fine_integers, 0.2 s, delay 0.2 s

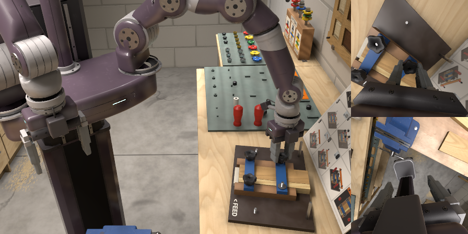R 321 -138 1162, 0 0 -100, 0 -100 0, 94. L 399 460 929, 0 0 -100, 27 96 0, 35. Base. Camera 957 -245 1630, -72 44 -54, 55 84 -4
32083,-13825,116179,31398,1,-22,9400,39927,45985,92917,-4249,-31127,19,3488,0,0,0

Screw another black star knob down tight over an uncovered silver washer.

32110,-13809,116175,31403,1,-15,9400,39968,45950,92793,-17578,-26028,41,20,-1,5,-1
